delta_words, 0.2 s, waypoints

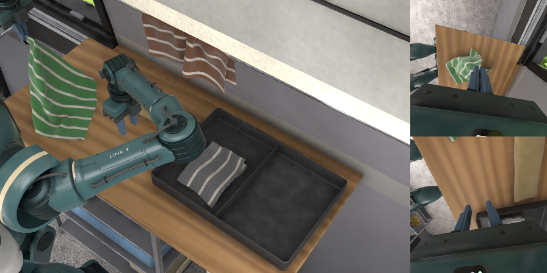R -204 1146 971, 0 100 0, 61 0 79, 33. L -515 1056 1234, 6 99 9, 60 -11 79, 3. Base. Camera 1290, 0 78 63, 100 0 0

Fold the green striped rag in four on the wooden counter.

R right 0 L right 17 up 24 near 19 tipaway 3 tipright 3 close 1 B500500500
